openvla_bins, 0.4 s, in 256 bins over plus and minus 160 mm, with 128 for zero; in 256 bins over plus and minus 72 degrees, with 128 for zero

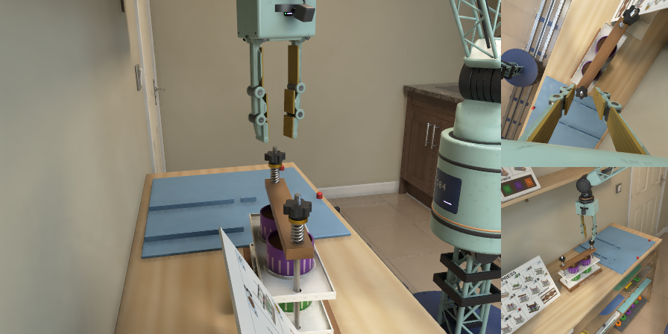R 50 -77 788, 3 95 32, -88 17 -44, 50. Camera 486, -3 -95 -32

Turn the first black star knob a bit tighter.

127 143 146 127 118 124 72
